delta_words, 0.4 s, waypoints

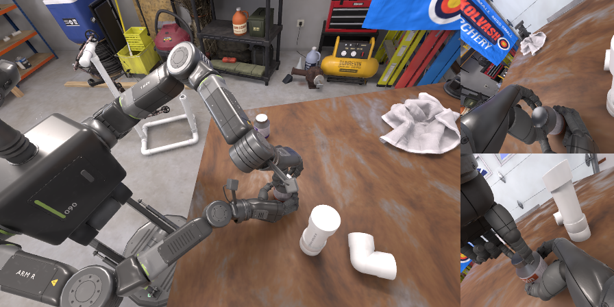R 92 600 328, 53 37 76, 82 0 -57, 52, tips 15 12 124, 24 80 125, 7 80 125, -10 43 56, -22 42 51. L 96 546 333, 0 100 0, -82 0 -58, 40, tips 15 -18 125, 24 -73 126, 7 -72 126, -10 -40 66, -21 -39 59. Camera 1590, -9 77 63, 99 12 0

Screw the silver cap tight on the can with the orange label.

R right 0 tipaway 0 close 15t501531493i499484497m499484496r500500500l500500500 L right 0 close 18t501485497i500508499m500508498r500500498l499500500
